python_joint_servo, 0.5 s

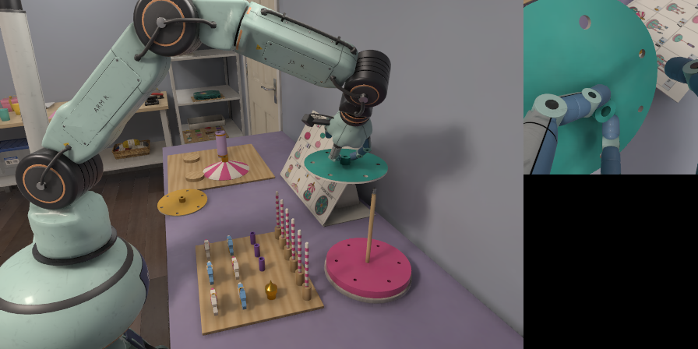R joints 30 35 74 42 75 -67, 575 -155 310, 26 55 -79, 86 24 45, 50, tips 0 -9 147, 52 30 147, -26 15 149. Torso joints 304. Base. Camera 73 -746 616, 40 82 -42, 89 -46 -5
arm.servo_j([0.526, 0.611, 1.295, 0.737, 1.303, -1.171])
arm.gripper.move(0.050)
arm.move_thumb(0.000, -0.009, 0.147)
arm.move_index(0.052, 0.030, 0.147)
arm.move_middle(-0.026, 0.015, 0.149)
torso.move(0.304)
base.move(0.000, 0.000, 0.000)

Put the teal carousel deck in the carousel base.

arm.servo_j([0.634, 0.836, 0.955, 0.740, 1.482, -1.227])
arm.gripper.move(0.035)
arm.move_thumb(0.000, -0.007, 0.146)
arm.move_index(0.051, 0.030, 0.147)
arm.move_middle(-0.022, 0.013, 0.148)
